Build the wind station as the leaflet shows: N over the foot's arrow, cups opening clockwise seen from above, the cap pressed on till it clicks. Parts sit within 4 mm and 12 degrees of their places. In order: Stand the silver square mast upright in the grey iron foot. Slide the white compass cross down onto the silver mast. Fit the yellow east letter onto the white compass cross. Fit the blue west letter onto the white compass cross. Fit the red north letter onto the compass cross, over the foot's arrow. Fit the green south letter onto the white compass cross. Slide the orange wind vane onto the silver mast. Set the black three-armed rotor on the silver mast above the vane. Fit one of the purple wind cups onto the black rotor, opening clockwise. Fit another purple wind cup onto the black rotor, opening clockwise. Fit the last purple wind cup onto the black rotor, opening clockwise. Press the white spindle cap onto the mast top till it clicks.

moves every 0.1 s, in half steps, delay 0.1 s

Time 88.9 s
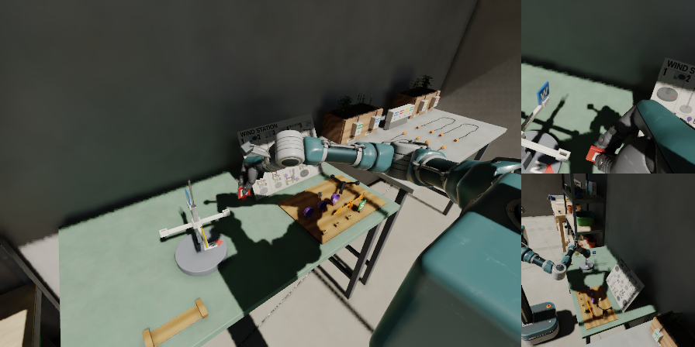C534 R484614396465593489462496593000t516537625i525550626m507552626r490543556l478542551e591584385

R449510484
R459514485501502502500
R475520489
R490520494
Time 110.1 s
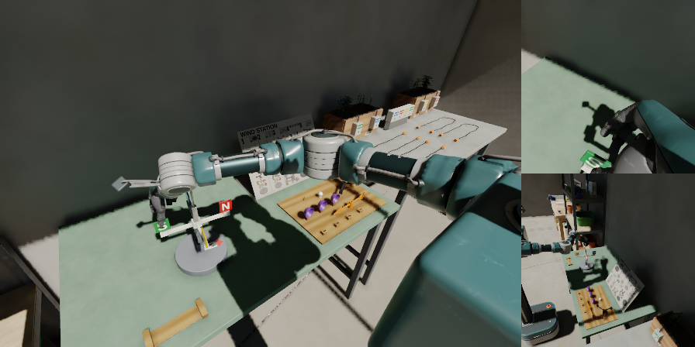C534 R431617370479598493450495586037t514515627i522583628m505550611r490540566l479539559e536568368

Ri494517496
Rm501500488
Ri497502499m500499495
hold
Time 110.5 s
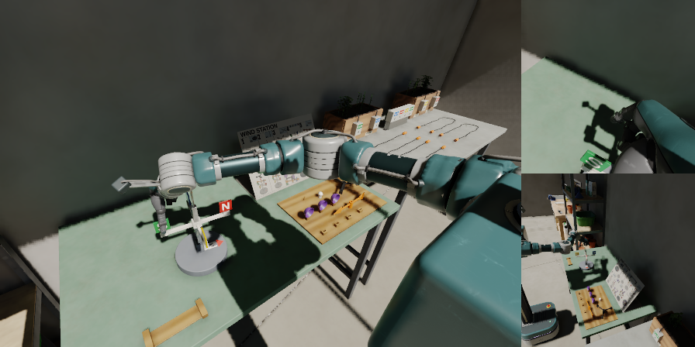C534 R431617370479598493450495586071t515489623i516605624m506545577r490540566l479539559e536568368

R501490497t499510501i499495501m500499498
R503474498500502500500t500515501i500489501
R507456500500506500500t500515501i500488501
R512442505500510500500t500512500i500491499
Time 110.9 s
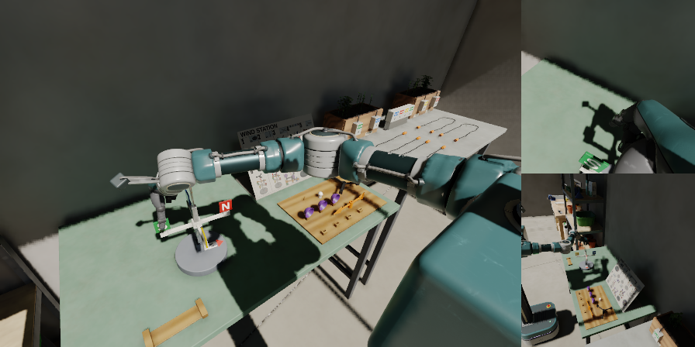C534 R432613370479598493452496587052t515502624i515594626m506543574r490540566l479539559e536566369

R519430512499516503500t500513500i500491499
R531422521499520503500t500514500i500488500e516456519
R548422535498524501500t500513500i500487500
R563430549498528501500t500510500i500487500
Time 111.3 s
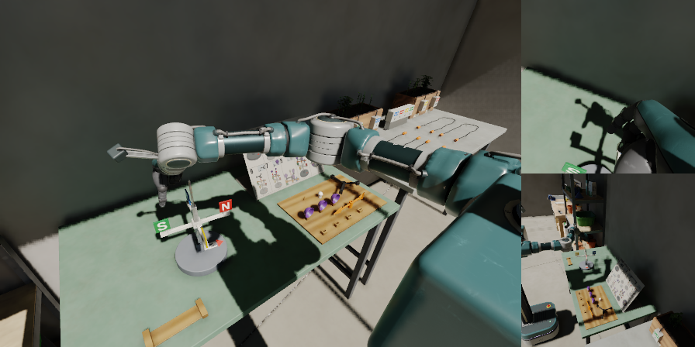C534 R437599373477597496462495592034t515515624i515583625m506543574r490540566l479539559e538561371

R575448558498530501500t500503500
R585464562500532500500t500502500i500496500m500500499r500500499
R589478561499534503500t500499500m500501500r500500501e561490536
R591492560499534503500m500501500r500500501
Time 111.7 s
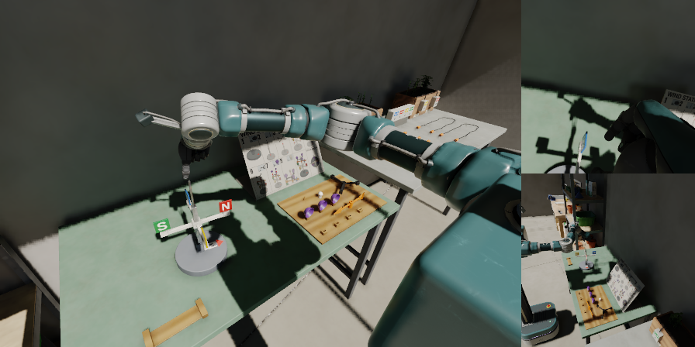C534 R453589386475597500484496599022t515521624i515573625m506543574r490540566l479539559e548556379

R593502559498534501500t500505499i500494499m500500499r500500499
R593510557500536500500t500502500i500499500m500499500r500500499
R592516555501538502500t500503500i500499500e561514522
R593520552499538503500t500507499i500495499m500500499r500500499l500501499e562514519
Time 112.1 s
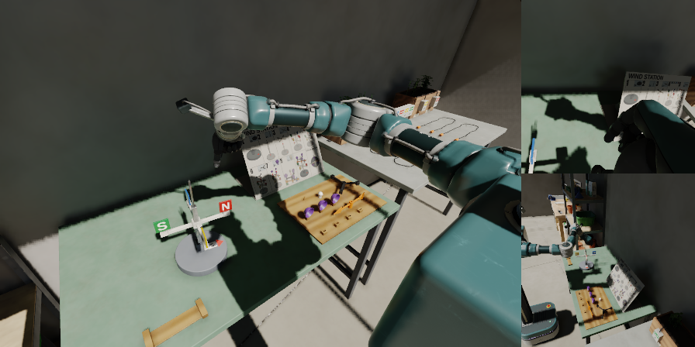C534 R475590401474596507513497599019t515523624i516571625m506543574r490540566l479539559e565557387

R595526549499538503500t500501500i499500500m500501500r500500501l500501500e563514517
R594530547501540502500t500505499i500495499m500500499r500500499l500500499e561516513
R593532545501540502500t500497501i500502501m500500501r500500501l500500501
R594534542501540502500m500500501
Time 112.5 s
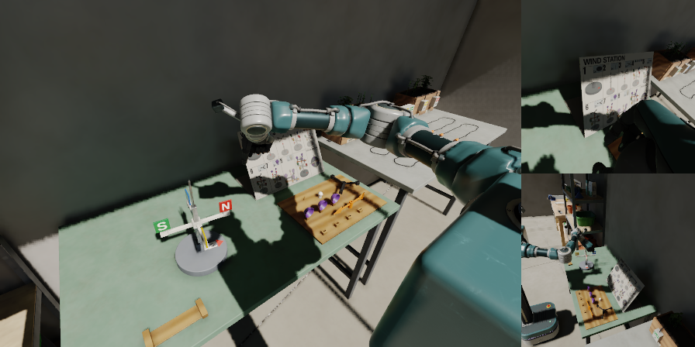C534 R493596411474596513538498593014t515527624i515568625m506543573r490540565l479539559e576560389

R595534540501540502500
R594538538501540502500
R595540535502540503500e557520499
R594542533502542503500e556516497
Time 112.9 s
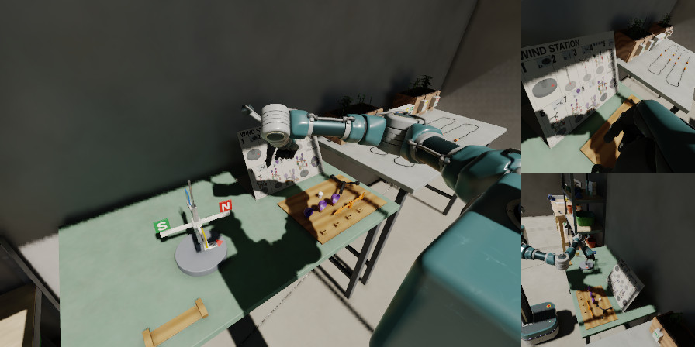C534 R513604421477595520563499578018t515524625i515570625m506543574r490540566l479539560e588565390

R595544532501540502500e557520495
R594546531503540501500e552520493
R595546528503540501500
R593546524503538501500
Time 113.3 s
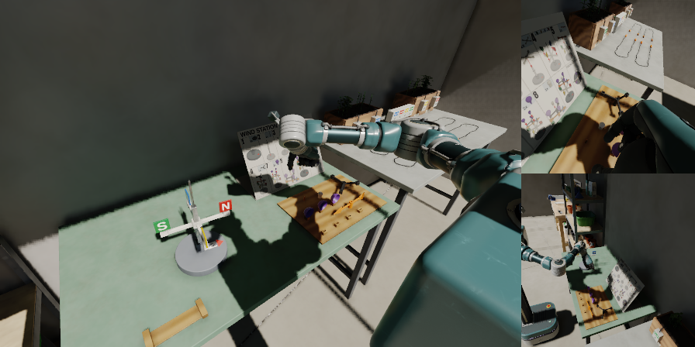C534 R533613428482594528583499556018t515524625i515570625m506543574r490540566l479539560e601569389

R595548523504536502500
R594550522504536502500
R594552519503536501500e545514485
R593552517503536501500e543506486
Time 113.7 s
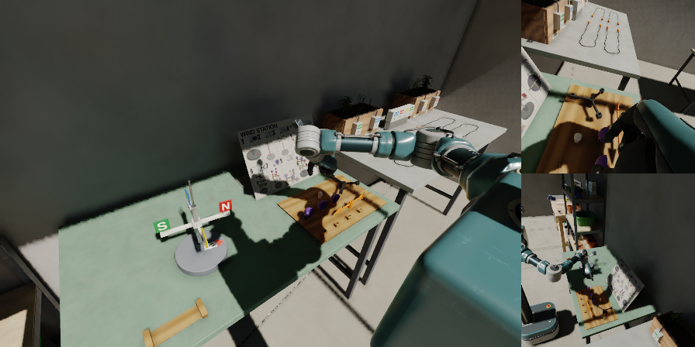C534 R556626435490594534596500529018t515524625i515570625m506543574r490540566l479539560e614574386

R592552516503534501500
R593554513503532501500
R589554510503528501500
R583552507503526501500
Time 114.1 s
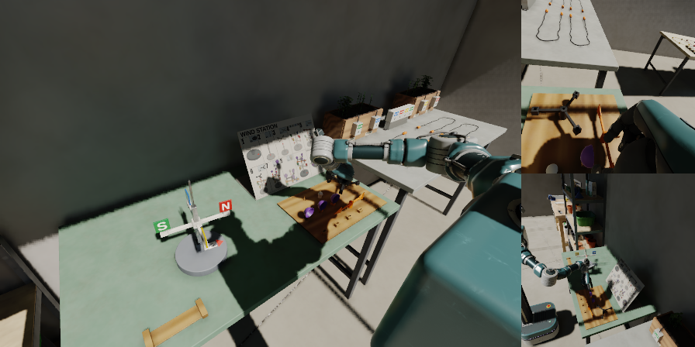C534 R576637438497593537600501505018t515524625i515570625m506543574r490540566l479539560e622576382

R573548506503524501500
R564542502503520501500
R554540501502516499500
R543538498500512500500
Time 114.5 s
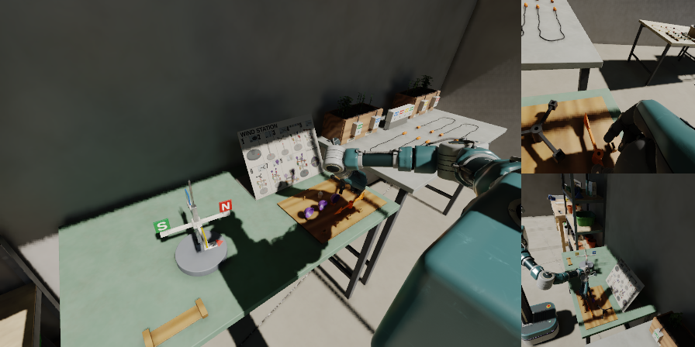C534 R589646440502592538600501492018t515524625i515570625m506543574r490540566l479539560e626578380

R529534497500508500500
R512532497e496506500
R502524496502502499500
hold
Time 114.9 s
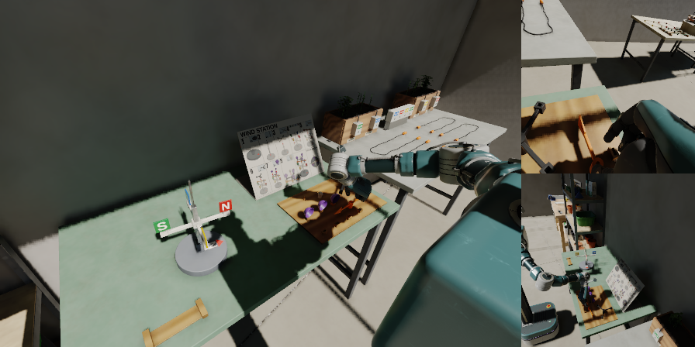C534 R594654440504592538599501486018t515524625i515570625m506543574r490540566l479539560e627580379

hold
R501498497
hold
R499508498
R499524498498500501500
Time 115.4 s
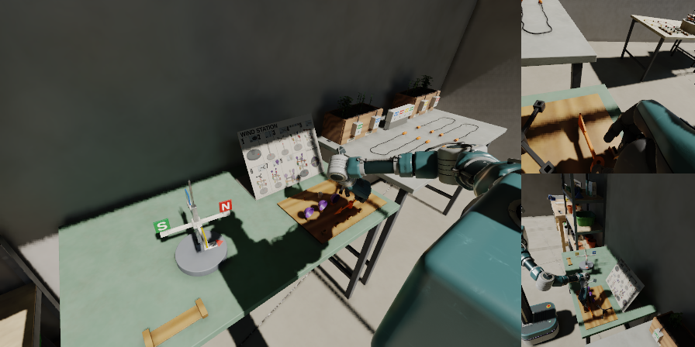C534 R594655440504592539599501486018t515524625i515570625m506543574r490540566l479539560e627580379

R499536498
R499540498
R499534498
R498528497
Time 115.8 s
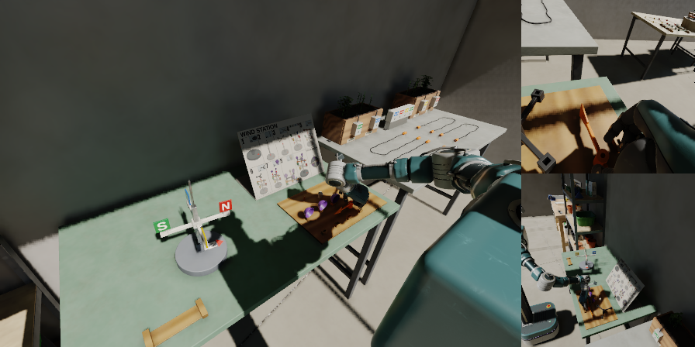C534 R594663440504593538599501486018t515524625i515570625m506543574r490540566l479539560e625583379

R501516497
hold
hold
R498498497t500504500i500497500
Rt500506500i500495500
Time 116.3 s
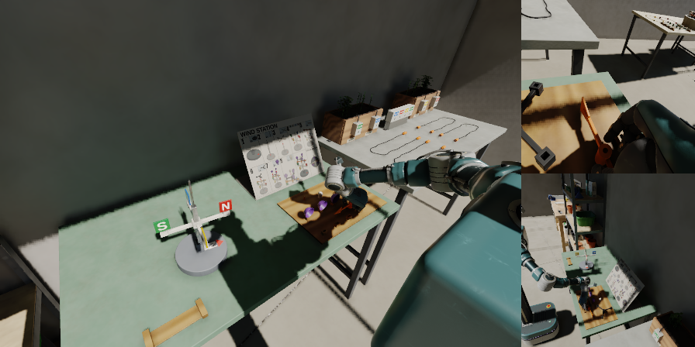C534 R594666440504593538599501486018t515524625i515570625m506543574r490540566l479539560e623585378

Rt500506500
Rt500505500i500495500
Rt500505500i500495500
Rt500505500i500495500
